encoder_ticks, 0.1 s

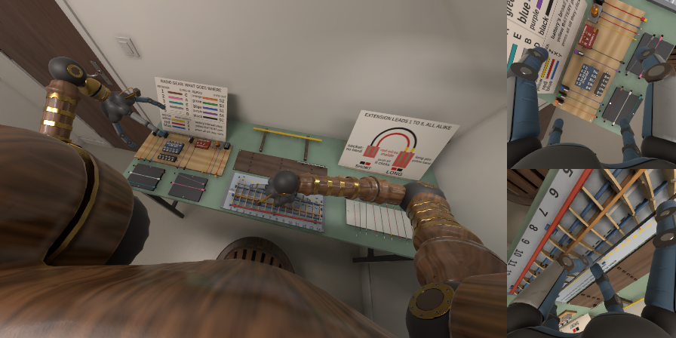R joints 37 59 -116 133 36 -98 101, 423 -23 873, 26 -1 -97, 97 -2 26, 1, tips 0 -10 179, 136 0 165, 0 10 179, -138 0 164. L joints 95 59 -67 103 79 -104 70, 520 633 1063, 21 -27 -94, -37 -91 18, 195, tips 0 110 179, 110 0 179, 0 -110 179, -110 0 179. Torso joints 407. Base. Camera 100 20 1635, 48 13 -87, 25 -97 0
2467,2715,734,3564,2456,931,3201,1,0,-10,179,136,0,165,0,10,179,-138,0,164,3130,2718,1285,3217,2944,860,2846,195,0,110,179,110,0,179,0,-110,179,-110,0,179,407,0,0,2048

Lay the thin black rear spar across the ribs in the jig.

2467,2714,731,3562,2455,932,3200,0,0,-8,177,137,0,165,0,8,178,-140,0,164,3130,2718,1285,3217,2944,860,2846,195,0,110,179,110,0,179,0,-110,179,-110,0,179,407,0,0,2048
